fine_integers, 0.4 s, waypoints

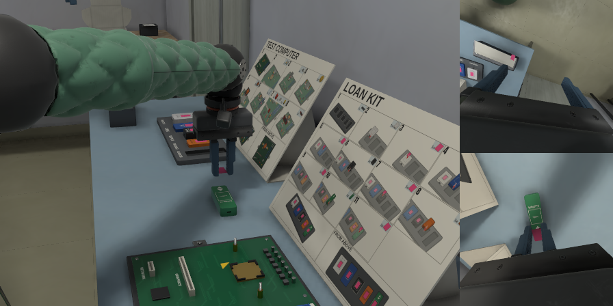R 682 -402 79, 0 1 -100, -99 15 0, 19. L 532 518 358, 0 0 -100, 0 100 0, 110. Camera 323 -1234 466, 38 85 -36, 91 -41 0
68204,-40174,7895,-20451,23783,102,1931,53156,51768,35840,6,-31400,13,11000

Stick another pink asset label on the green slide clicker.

68401,-40959,7846,-19962,24237,89,1448,53150,51773,35856,5,-31405,5,11000
